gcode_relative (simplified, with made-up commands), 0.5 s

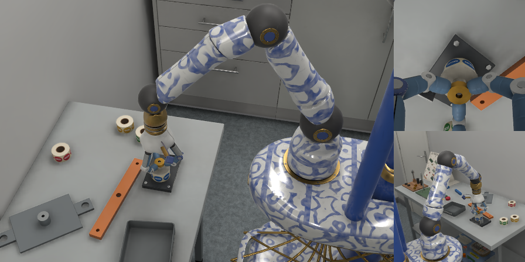R 478 111 59, 0 0 -100, 99 11 0, 23, tips 0 -20 131, 17 10 132, -17 9 132. Base. Camera 171 975 1152, 15 -67 -73, -98 -21 -1

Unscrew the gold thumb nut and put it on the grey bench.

G91 G1 X0.4 Y-0.3 Z0.4 A-0.1 B-0.2 C59.9 S8.3
